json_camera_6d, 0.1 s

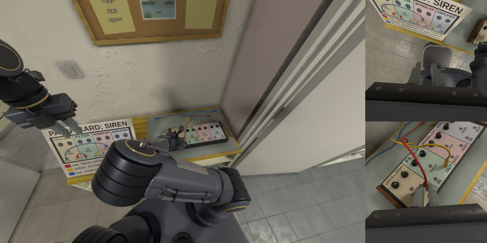R 1 112 743, 38 5 92, 79 51 -35, 9. L -345 32 380, 0 63 77, 92 -29 25, 22. Base. Camera 745, 0 -63 -77
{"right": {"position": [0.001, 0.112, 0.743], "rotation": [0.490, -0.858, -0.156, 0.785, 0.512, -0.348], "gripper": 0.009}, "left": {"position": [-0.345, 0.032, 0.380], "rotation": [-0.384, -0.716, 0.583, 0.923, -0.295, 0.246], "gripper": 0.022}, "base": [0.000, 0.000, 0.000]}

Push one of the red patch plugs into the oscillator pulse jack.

{"right": {"position": [0.000, 0.115, 0.748], "rotation": [0.490, -0.858, -0.153, 0.787, 0.511, -0.347], "gripper": 0.000}, "left": {"position": [-0.345, 0.032, 0.380], "rotation": [-0.384, -0.716, 0.583, 0.923, -0.294, 0.247], "gripper": 0.022}, "base": [0.000, 0.000, 0.000]}
